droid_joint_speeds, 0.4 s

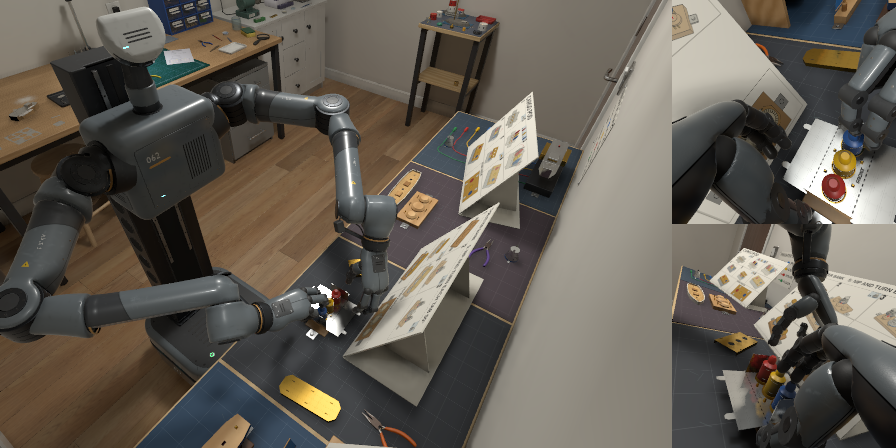R joints 47 65 -54 110 107 -28 -18, 569 -51 870, 0 49 -87, 55 73 41, 60, tips 17 9 124, 27 85 125, 6 85 125, -13 40 66. L joints 80 48 -79 84 98 -55 21, 643 51 873, -33 -10 -94, -80 55 23, 60, tips 17 -9 124, 27 -85 125, 6 -85 124, -13 -40 66. Torso joints 568. Base. Camera 917 -446 1658, -40 59 -70, 81 59 3

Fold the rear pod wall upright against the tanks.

[0.00, 0.00, 0.00, 0.00, 0.00, 0.00, 0.00, 0.39, 0.000, 0.000, 0.000, 0.000, 0.000, 0.000, 0.000, 0.000, 0.000, 0.000, 0.000, 0.000, 0.10, -0.21, -0.06, -0.29, 0.04, -0.29, 0.08, 0.38, 0.000, 0.000, 0.000, 0.000, 0.000, 0.000, 0.000, 0.000, 0.000, 0.000, 0.000, 0.000, 0.000, 0.000, 0.000, 0.000]
